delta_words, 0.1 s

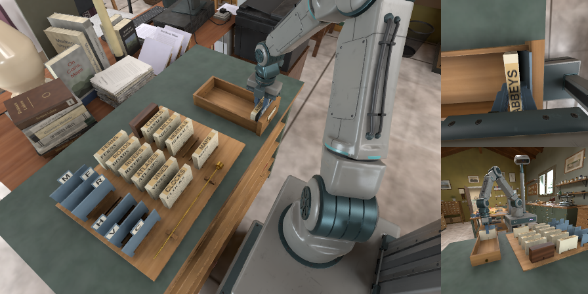R 139 628 641, 0 100 0, 84 0 -54, 20. Base. Camera 697, -1 81 59, 100 2 0

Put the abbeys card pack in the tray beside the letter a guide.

R left 1 tipaway 0 close 20 B500500500
